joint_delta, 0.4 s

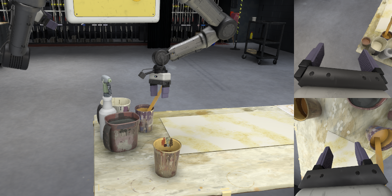R joints 23 62 -93 130 -146 67 -35, 130 -247 257, -19 7 -98, 90 42 -14, 60. L joints 26 18 2 108 68 -90 118, 550 207 565, 40 -77 -50, -90 -24 -36, 94. Torso joints 660. Base. Camera -917 187 665, 88 -31 -35, -33 -94 2

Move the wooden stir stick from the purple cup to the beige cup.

R572512560509531617538500 B500500500
